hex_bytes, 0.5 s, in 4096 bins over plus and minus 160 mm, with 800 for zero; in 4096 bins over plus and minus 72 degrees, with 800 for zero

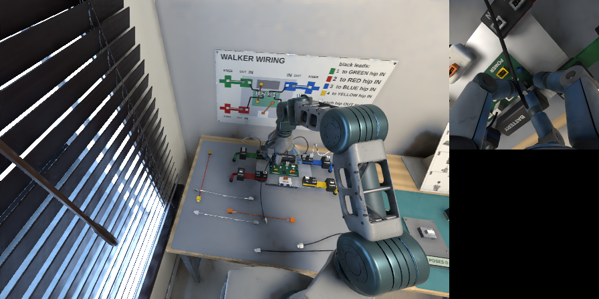R 221 709 575, 0 100 0, 15 -1 99, 2, tips 0 -14 155, 30 0 158, 0 7 158, -101 0 154. Base. Camera 805, 0 75 66, 100 0 0

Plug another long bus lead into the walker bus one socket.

80F8047F6800800800FFF800800800800800800800800800800800800800800800
